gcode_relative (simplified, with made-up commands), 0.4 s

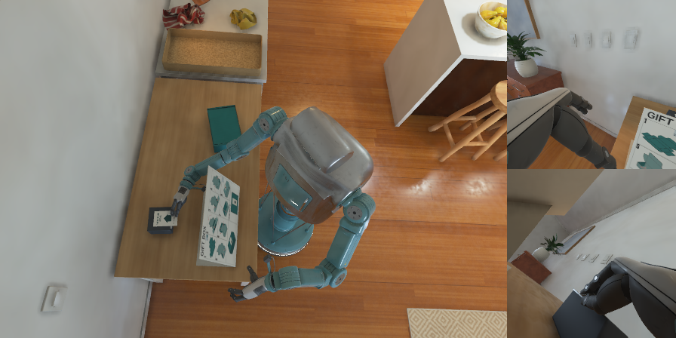R 568 -304 82, 75 39 -53, 47 25 85, 0, tips 15 39 124, 24 47 125, 5 53 126. L 528 146 325, 9 -60 -80, -98 -19 3, 93, tips 15 7 124, 21 -101 126, 4 -101 125. Base. Camera 598 190 1544, -30 -27 -91, -76 64 6

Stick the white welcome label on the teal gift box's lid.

T1 G91 G1 X-0.1 Y0.2 Z2.1
T1 M100 (index) 0.0 1.3 0.8
